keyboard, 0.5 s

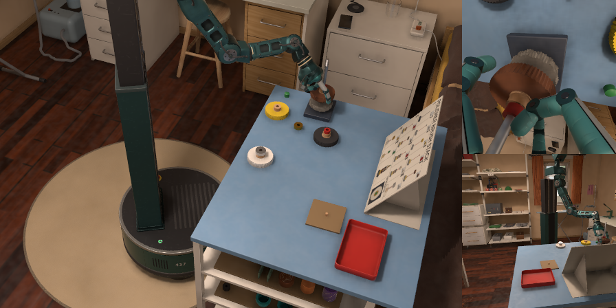R 360 1450 1810, 29 96 5, -61 14 78, 95, tips 0 -71 152, -18 -11 99, -65 38 153. Base. Camera 1545, 1 70 71, 100 -1 0

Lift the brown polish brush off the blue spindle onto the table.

> x28 thumb 0 16 3 middle 18 -10 2
